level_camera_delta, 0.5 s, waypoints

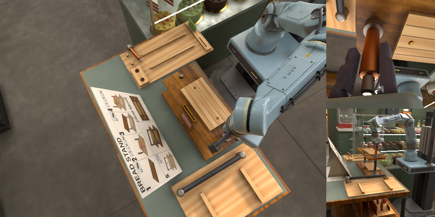R 186 611 118, 0 100 0, -81 0 59, 29. Base. Camera 853, -5 95 32, 100 5 0

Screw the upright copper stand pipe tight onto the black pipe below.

R499500486500378500500
